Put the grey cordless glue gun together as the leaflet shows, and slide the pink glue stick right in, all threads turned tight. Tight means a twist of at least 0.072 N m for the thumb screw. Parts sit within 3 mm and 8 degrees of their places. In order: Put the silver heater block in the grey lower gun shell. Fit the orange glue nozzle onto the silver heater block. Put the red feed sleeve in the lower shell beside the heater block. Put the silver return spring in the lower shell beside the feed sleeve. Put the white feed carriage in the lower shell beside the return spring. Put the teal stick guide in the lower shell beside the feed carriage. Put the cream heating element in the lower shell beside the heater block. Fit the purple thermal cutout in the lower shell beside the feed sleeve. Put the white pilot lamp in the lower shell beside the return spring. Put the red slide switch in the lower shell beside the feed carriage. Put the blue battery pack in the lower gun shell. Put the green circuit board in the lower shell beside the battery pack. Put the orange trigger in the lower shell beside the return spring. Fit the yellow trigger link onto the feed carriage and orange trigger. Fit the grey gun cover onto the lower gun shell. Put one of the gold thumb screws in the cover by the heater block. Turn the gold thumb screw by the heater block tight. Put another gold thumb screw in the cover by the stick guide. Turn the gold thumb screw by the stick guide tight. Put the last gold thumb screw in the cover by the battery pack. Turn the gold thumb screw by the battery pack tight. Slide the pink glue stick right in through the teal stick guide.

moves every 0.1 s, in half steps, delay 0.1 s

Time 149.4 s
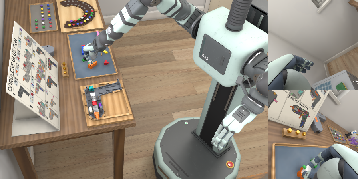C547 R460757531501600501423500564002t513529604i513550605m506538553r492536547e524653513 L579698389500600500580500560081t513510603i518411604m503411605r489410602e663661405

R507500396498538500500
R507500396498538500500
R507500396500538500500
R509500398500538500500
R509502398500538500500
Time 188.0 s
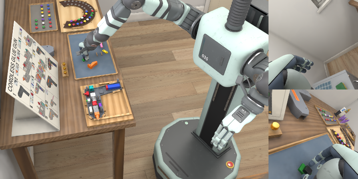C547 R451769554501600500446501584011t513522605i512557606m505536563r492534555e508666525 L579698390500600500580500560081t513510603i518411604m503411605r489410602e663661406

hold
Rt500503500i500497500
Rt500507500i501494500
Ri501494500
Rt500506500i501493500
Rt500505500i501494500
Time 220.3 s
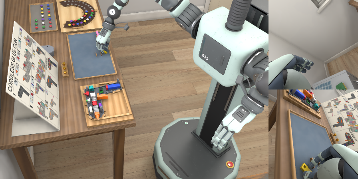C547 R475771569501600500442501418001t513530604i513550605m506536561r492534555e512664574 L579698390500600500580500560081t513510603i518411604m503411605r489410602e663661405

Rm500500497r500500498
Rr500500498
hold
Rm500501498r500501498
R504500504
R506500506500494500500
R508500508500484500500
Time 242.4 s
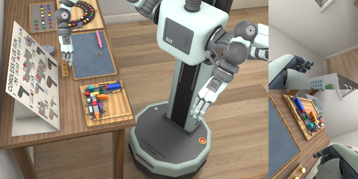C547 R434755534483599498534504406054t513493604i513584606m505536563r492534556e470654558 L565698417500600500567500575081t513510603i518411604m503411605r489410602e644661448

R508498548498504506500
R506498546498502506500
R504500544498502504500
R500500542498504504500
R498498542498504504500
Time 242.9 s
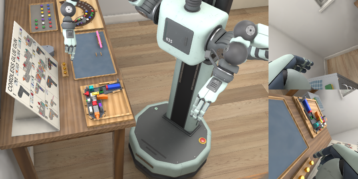C547 R435755545478598497531504405054t513493604i513584606m505536563r492534556e470652564 L565698417500600500567500575081t513510603i518411604m503411605r489410602e644661448

R496498540500502506500
R494498536500502506500
R490500534498504506500
R488500534498504504500
R486500534498504504500
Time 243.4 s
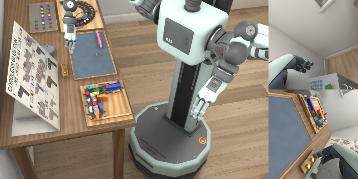C547 R433755555474596497527504404054t513493604i513584606m505536563r492534556e470652570 L565698417500600500567500575081t513510603i518411604m503411605r489410602e644661448

R486498532498502506500
R484498530498502506500
R482498528498504506500
R482498528498504506500
R480498528498504506500
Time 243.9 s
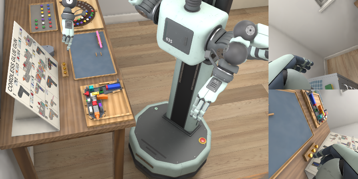C547 R428755562469595496525504403054t513493604i513584606m505536563r492534556e468654576 L565698417500600500567500575081t513510603i518411604m503411605r489410602e644661448

R474498522498502506500
R466500518498502504500
R456498508498502504500
R444498500498504506500
R430498490498504506500
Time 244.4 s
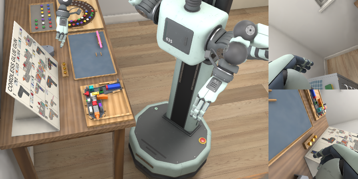C547 R419754566465594495522503403054t513493604i513584606m505536563r492534556e467658581 L565698417500600500567500575081t513510603i518411604m503411605r489410602e644661448

R422498483498504506500
R418498481496504506500
R418498481496504506500
R424498485498504506500
R432498490498502506500
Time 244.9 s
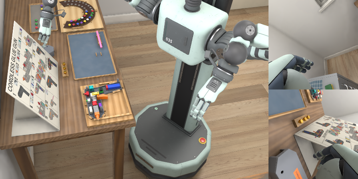C547 R398755562461592494519502402054t513493604i513584606m505536563r492534556e461668585 L565698417500600500567500575081t513510603i518411604m503411605r489410602e644661448

R444500498498502506500
R458504506498504506500
R476502508
R488500506
R498498504498500502500
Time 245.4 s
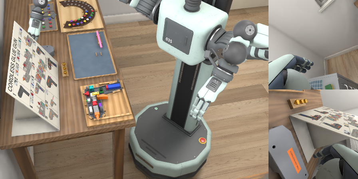C547 R386756562458590494517501401054t513493604i513584606m505536563r492534556e458680589 L565698417500600500567500575081t513510603i518411604m503411605r489410602e644661448

R502498500
hold
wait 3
R504498500
R506498498
hold
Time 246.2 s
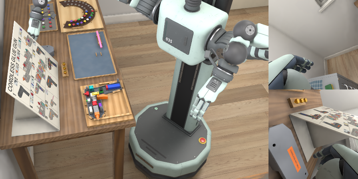C547 R385756562457590493517500401054t513493604i513584606m505536563r492534556e458681589 L565698417500600500567500575081t513510603i518411604m503411605r489410602e644661448

R504496500
hold
hold
R504504496
R504512492502498500500
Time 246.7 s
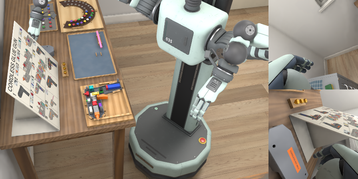C547 R386756562457590493517500401054t513493604i513584606m505536563r492534556e458680589 L565698417500600500567500575081t513510603i518411604m503411605r489410602e644661448

R500526488
R492538488502498502500
R486544490
R484540496
R490528500500500500500
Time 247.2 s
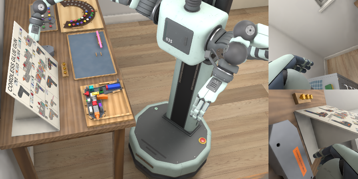C547 R384763559457590494519502402054t513493604i513584606m505536563r492534556e456687587 L565698417500600500567500575081t513510603i518411604m503411605r489410602e644661448

R496516502
hold
R502500500
R502496500
Rt500504500i500498500
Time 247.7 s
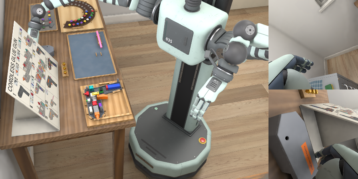C547 R382768559457590494519502402054t513493604i513584606m505536563r492534556e455693588 L565698417500600500567500575081t513510603i518411604m503411605r489410602e644661448

Rt500507500i500495500
Rt500509500i500492500
Rt499509500i499494499
Rt500505501i500501500
Rt500518501i500487502m500500498r500500498
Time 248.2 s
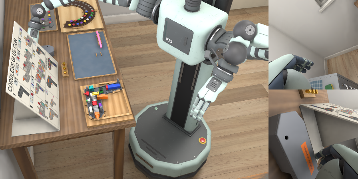C547 R382768559457590494519502402042t513501605i513576606m505536563r492534556e455693588 L565698417500600500567500575081t513510603i518411604m503411605r489410602e644661448

Rt502530498i502470500m500500497
Rt502532495i503464497r500500497
Rt502533495m500500497
Ri502468497r500500498
Rt502535495i501470497m500500497r500500498
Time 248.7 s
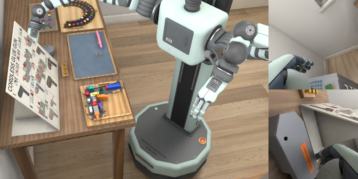C547 R382768559457590494519502402039t513503605i514573608m505537559r492534553e455693588 L565698417500600500567500575081t513510603i518411604m503411605r489410602e644661448

Rr500500498
hold
Rm500500497r500500498e500498504
Re502492516
Re504490522
